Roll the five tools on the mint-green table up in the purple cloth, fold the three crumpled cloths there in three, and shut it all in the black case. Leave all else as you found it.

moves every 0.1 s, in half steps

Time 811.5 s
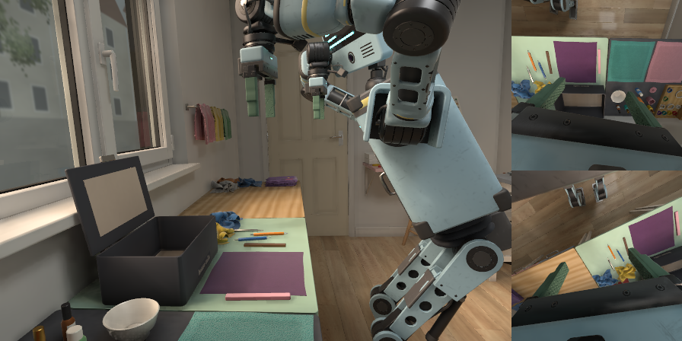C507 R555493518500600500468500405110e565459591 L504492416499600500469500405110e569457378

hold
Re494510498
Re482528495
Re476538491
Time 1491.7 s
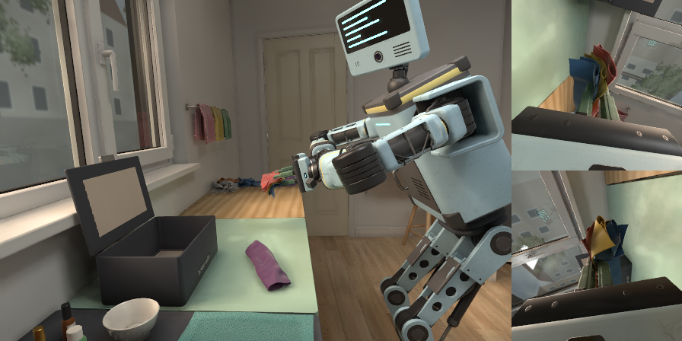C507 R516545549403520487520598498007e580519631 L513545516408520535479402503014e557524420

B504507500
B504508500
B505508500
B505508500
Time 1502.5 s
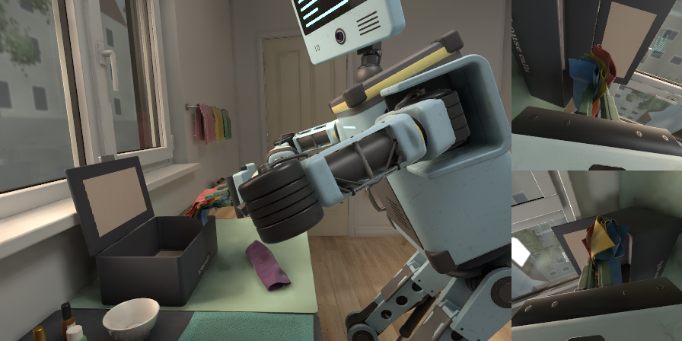C507 R467545484403520487520598498007e531519566 L464545450409520535479402503014e508524354

B505509500
B505509500
B505509500
B506509500
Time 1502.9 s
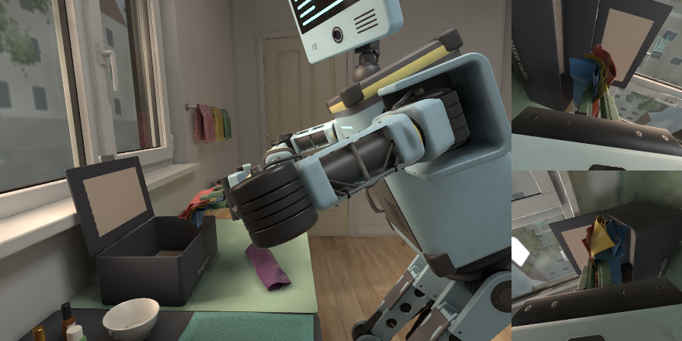C507 R465545480403520487520598498007e528519562 L462545446409520535479402503014e506524351

B506510500
B505510500
B505509500
B505509500
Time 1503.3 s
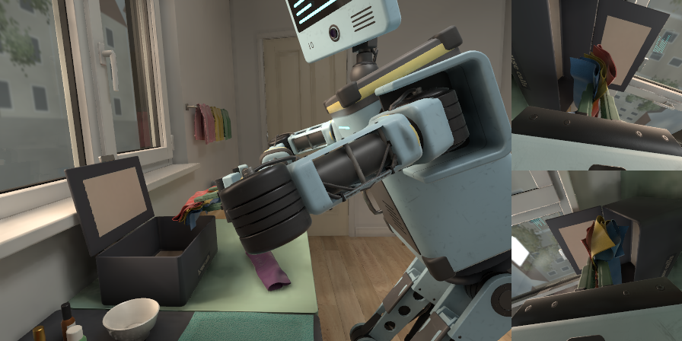C507 R462545476403520487520598498007e526519559 L459545443409520535479402502014e503524347

B505509500
B505509500
B505508500
B505508500
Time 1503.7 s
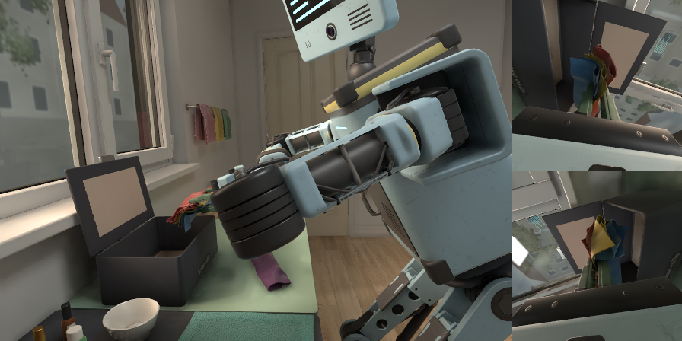C507 R460545473403520487520598498007e523519555 L457545439409520535479402502014e500524344

B504507500
B504507500
B504506500
B503506500
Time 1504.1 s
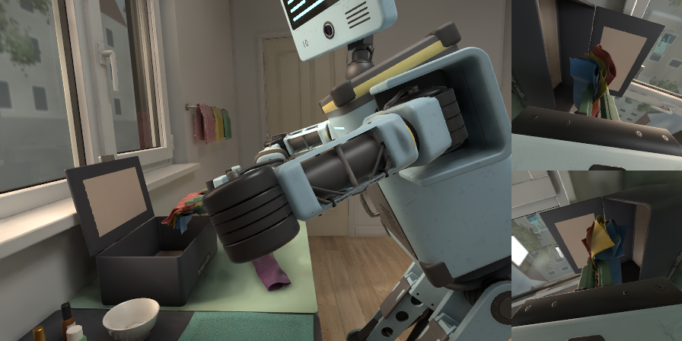C507 R457545470403520487520598498007e521519552 L454545436409520535479402503014e498524341

B503505500
B502504500
B502503500
hold
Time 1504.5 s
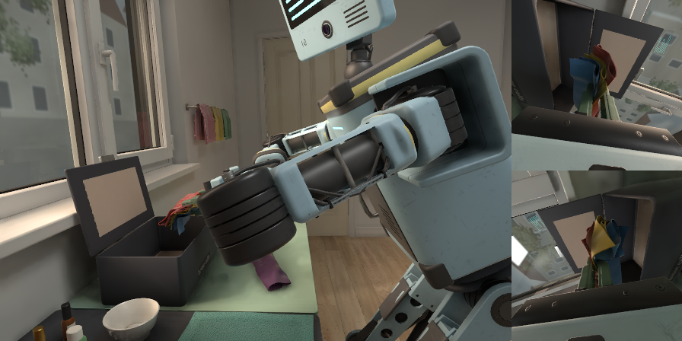C507 R456545469403520487520598498007e520519551 L453545435409520535479402503014e497524339

B501501500
hold
B501502500
B502504500
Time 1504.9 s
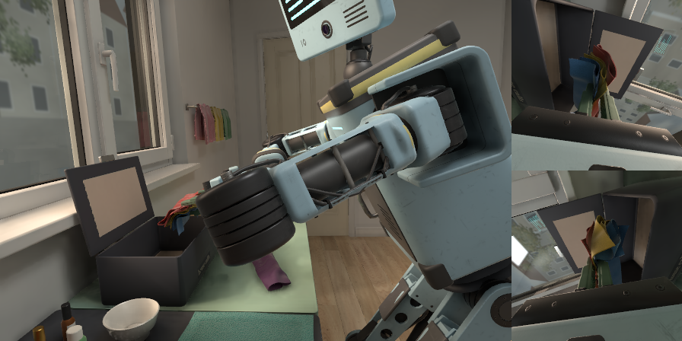C507 R456545468403520487520598498007e519519550 L453545435409520535479402503014e497524339

B503505500
hold
R500500500
hold
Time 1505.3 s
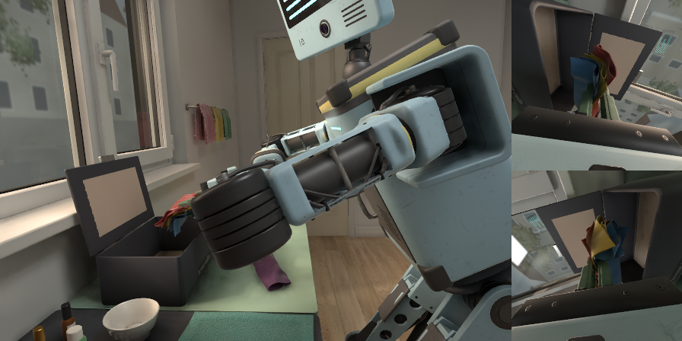C507 R455545467403520487520598498007e518519549 L452545433409520535479402502014e496524337

hold
hold
hold
hold
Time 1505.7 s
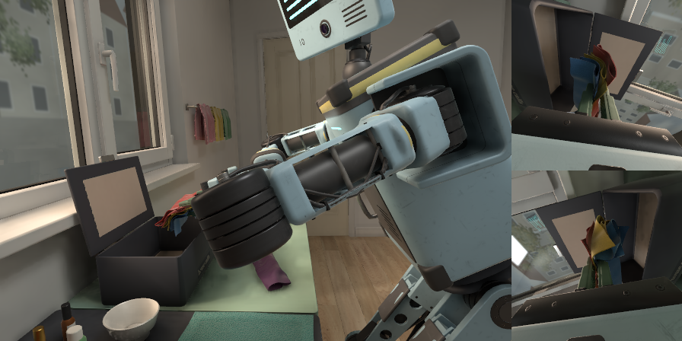C507 R455545467403520487520598498007e518519549 L452545433409520535479402503014e496524338

hold
hold
hold
hold
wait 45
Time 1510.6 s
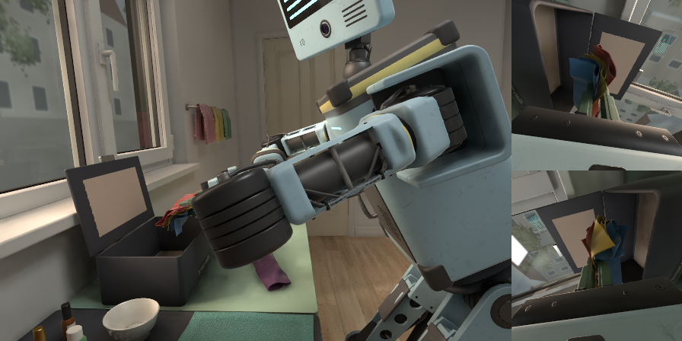C507 R455545467403520487520598498007e518519549 L452545433409520535479402503014e496524338

R488500500500500498500 L490500500500500498500
R476502501500500496500 L476502501500500496500
R462502501500500492500 L462502501500500492500
R454504502500500490500 L454504502500500490497
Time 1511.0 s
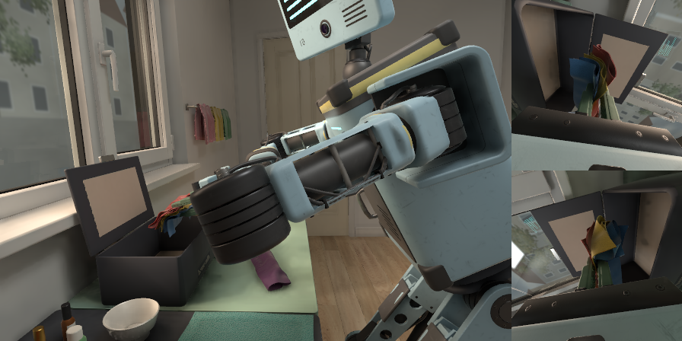C507 R450545467403523487523597498007e518518548 L447545434409523535476403503014e495523338

R450506502498500490500 L450504502500500490497
R452508502498500488500e490482492 L452506502498500490497e492480506
R454506504500500488500e488480490 L454506502498500490497e490478506
R456508504500500488500e490484490 L456506504500500488497
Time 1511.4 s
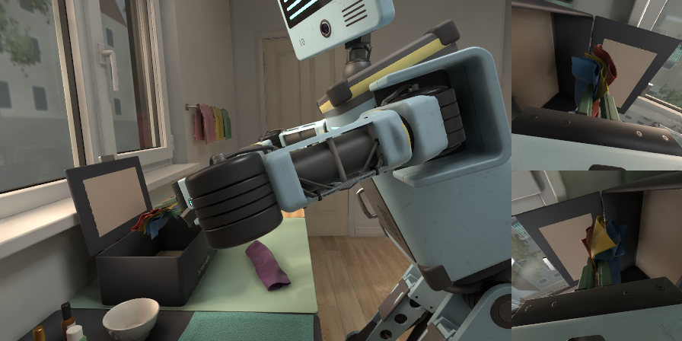C507 R440546468406530487531595497007e516515547 L437546434411530534469405504014e494519339

R460512503500500488500e490488490 L460510503500500488497
R462510503498500488500 L464508503500500488497
R468522503497500484500 L468520503497500484497
R470528503497500482500 L468526503497500482497
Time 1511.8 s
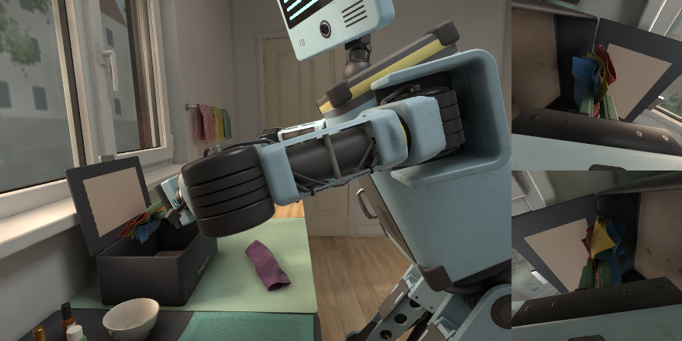C507 R431550468410541487542591495007e513513544 L428550435415541534458410505011e492517341

R472540503499500480500 L472538503497500480497
R474544503499500480500 L474544501499500480500
R478544503497500480500 L478544503499500482497
R482544503497500480500 L482542503497500482500
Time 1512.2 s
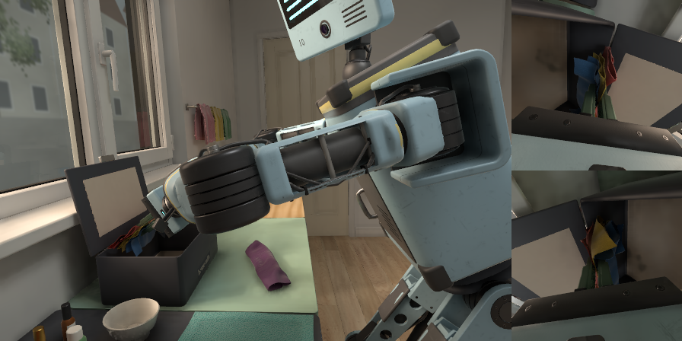C507 R426558469416552486553585494007e511513541 L423558436421552533447416506007e490517345

R484540503499500482500e489494482 L484538503497500482500
R486536503499500484500e489492482 L484534501497500484500
R488532502497500484500 L488532500499500484500
R490534500497500484500 L490532500499500484500
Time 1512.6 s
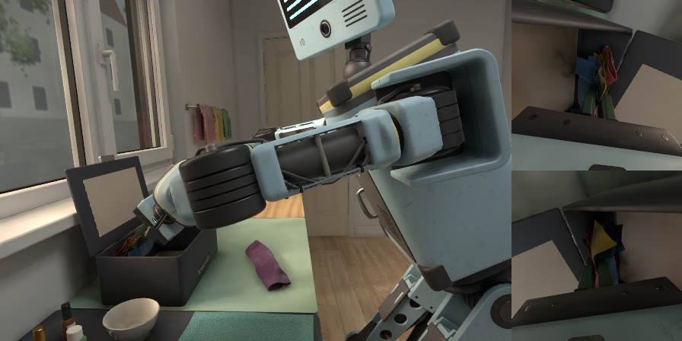C507 R423566470423562485563577493007e509512538 L420566436428562532437423507007e489517348

R494532500499500484500 L492530500497500484500
R498530502499500484500 L496528500497500484500e493488516
R500524500497500486500 L500526500497500486500
R500522500498500488500 L502522500500500488500
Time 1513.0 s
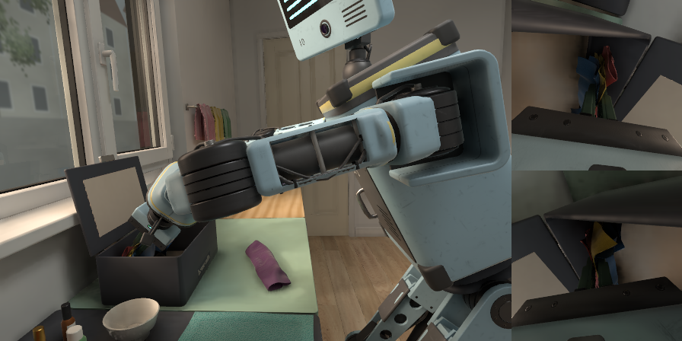C507 R422573470430570484571570492007e508513535 L419572436436570531429431508007e488515352

R500520500500500490500 L502520500500500490500
R502518500500500492500 L500516500500500492500
R502512500500500494500 L500510500500500494500
R502508500500500496500 L502506500500500496500
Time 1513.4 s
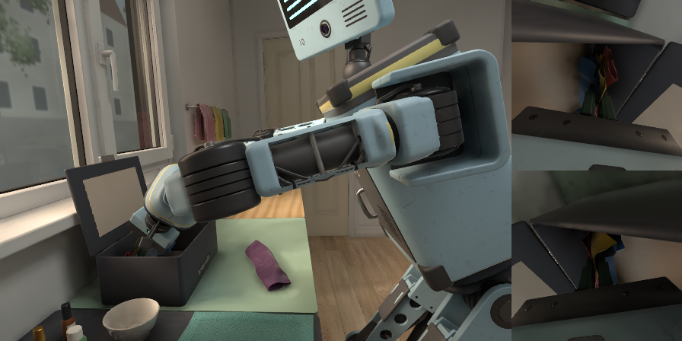C507 R422576470435574484575565492007e507513533 L419576436440574531424435509007e488516353

hold
L500502500
hold
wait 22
R502502500500500498500 L502502498500500498500
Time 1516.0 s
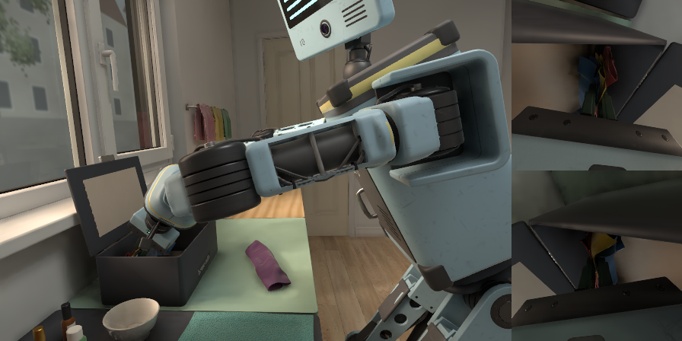C507 R422577470435574484576565492007e507513533 L419576436441574531424435509007e488516353

R506506500500500496500 L506504498500500496500
R508508500500500492500 L508506498498500492500
R512510500500500490500 L510510500498502490500
R512510500500500490500 L512510500500502490500
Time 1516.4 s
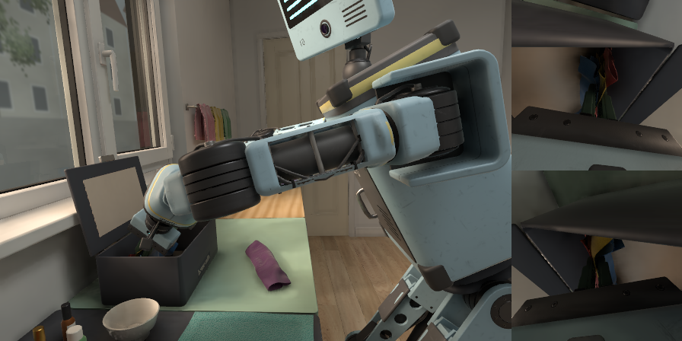C507 R424578469439578483579560491007e507513533 L421578436445578531421440510007e488516353

R516512497500500490500 L516512497500500488500
R516512497500500488500 L516510497498500488500
R516512499497500486500 L514510499498500488500
R514512499497500486500 L516510499499500486500
